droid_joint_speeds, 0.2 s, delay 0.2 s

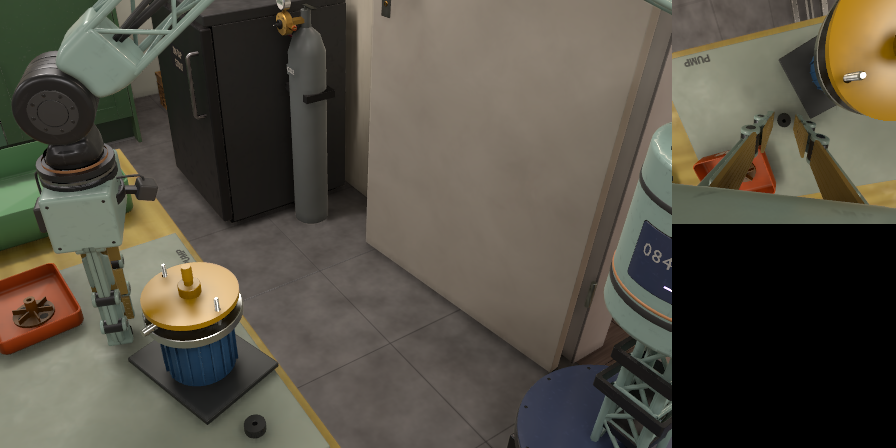R joints 20 60 69 0 51 0, 950 -334 52, 0 0 -100, 34 94 0, 40. Torso joints 162. Camera 1039 391 671, -44 -70 -57, -84 54 0

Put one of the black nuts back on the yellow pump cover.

[0.00, 0.00, 0.00, 0.00, 0.00, 0.00, 0.77, 0.000]
